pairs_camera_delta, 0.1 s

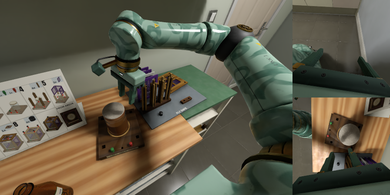R -72 -2 411, -14 72 68, -74 -54 41, 43. L -223 902 339, 32 95 4, -93 33 -15, 110. Base. Head -27 44. Camera 1350, 0 -72 -70

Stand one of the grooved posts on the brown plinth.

R: position x=+13 y=-38 z=+12 rotation rx=-1.5 ry=+5.1 rz=+7.7 | L: position x=+0 y=+0 z=+0
